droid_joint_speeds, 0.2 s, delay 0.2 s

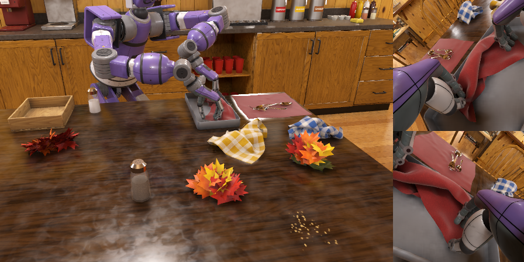R joints 107 38 -78 80 80 -51 -7, 638 -107 770, 1 0 -100, 69 73 1, 31, tips 15 24 124, 21 70 126, 4 70 125, -12 71 122. L joints 134 18 -113 109 58 -86 121, 526 25 797, 0 0 -100, -92 -40 0, 0, tips 17 -43 122, 21 -56 125, 4 -53 124, -12 -51 121. Torso joints 293. Base. Camera 1350 -999 1258, -59 68 -44, 75 66 0

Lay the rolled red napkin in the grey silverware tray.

[0.00, 0.00, 0.00, 0.01, 0.00, 0.00, 0.01, 0.91, 0.005, 0.060, -0.015, 0.000, -0.035, -0.010, 0.000, -0.020, -0.006, 0.000, -0.005, 0.000, 0.00, 0.00, 0.00, 0.01, 0.00, 0.00, 0.00, 1.00, 0.000, 0.000, 0.000, 0.000, 0.000, 0.000, 0.000, 0.000, 0.000, 0.000, 0.000, 0.000, 0.000, 0.000, 0.000, 0.00]
